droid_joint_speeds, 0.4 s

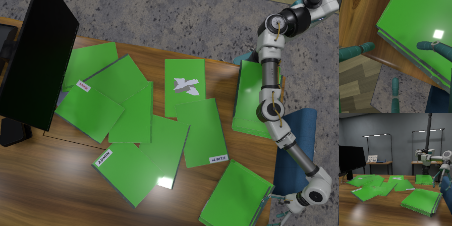R joints 90 31 -84 47 49 -83 -110, 844 -511 139, 25 -51 -82, -55 62 -55, 94, tips 0 -53 199, 47 27 199, -46 26 199. Torso joints 261. Base. Camera 499 -898 1418, -23 10 -97, 37 93 1

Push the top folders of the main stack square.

[-0.23, 0.09, -0.15, 0.12, -0.35, 0.24, 0.26, 0.46, 0.000, 0.000, 0.000, 0.000, 0.000, 0.000, 0.000, 0.000, 0.000, 0.000, 0.000, 0.000, 0.000]
